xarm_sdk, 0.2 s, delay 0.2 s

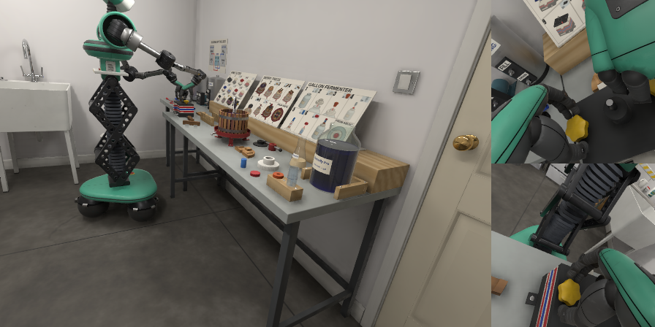R 465 -75 906, 1 0 -100, -96 26 -1, 42, tips 15 18 125, 23 75 126, 6 75 126, -10 40 66, -21 39 59. L 467 63 904, 0 0 -100, -99 -10 0, 42, tips 15 -18 125, 24 -75 126, 6 -75 125, -10 -40 66, -21 -39 60. Base. Camera -156 -1998 1184, 50 79 -35, 86 -50 10
right.set_servo_cartesian([465.4, -74.9, 906.4, -179.7, 0.0, -105.4])
right.set_gripper_position(372)
right.move_thumb(14.6, 17.8, 124.5)
right.move_index(23.5, 75.1, 125.6)
right.move_middle(6.3, 74.5, 125.8)
right.move_ring(-9.6, 40.3, 66.1)
right.move_little(-20.9, 38.7, 59.3)
left.set_servo_cartesian([466.5, 62.8, 904.0, -179.9, 0.0, -84.1])
left.set_gripper_position(375)
left.move_thumb(15.0, -17.6, 124.5)
left.move_index(24.0, -74.8, 126.0)
left.move_middle(6.3, -75.1, 125.5)
left.move_ring(-9.8, -40.4, 65.9)
left.move_little(-21.0, -38.8, 59.9)
base.move(0.0, 0.0, 0.0)

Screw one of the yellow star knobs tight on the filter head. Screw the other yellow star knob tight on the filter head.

right.set_servo_cartesian([465.7, -73.7, 907.1, -179.7, 0.0, -105.3])
right.set_gripper_position(158)
right.move_thumb(14.7, 25.3, 124.5)
right.move_index(23.5, 67.3, 125.6)
right.move_middle(6.3, 70.0, 125.1)
right.move_ring(-9.7, 40.4, 66.1)
right.move_little(-20.7, 38.6, 59.2)
left.set_servo_cartesian([466.4, 62.8, 903.8, -179.9, -0.1, -84.2])
left.set_gripper_position(155)
left.move_thumb(15.1, -25.0, 124.6)
left.move_index(24.1, -67.0, 125.1)
left.move_middle(6.3, -66.4, 125.5)
left.move_ring(-9.8, -40.4, 65.8)
left.move_little(-20.8, -38.8, 59.9)
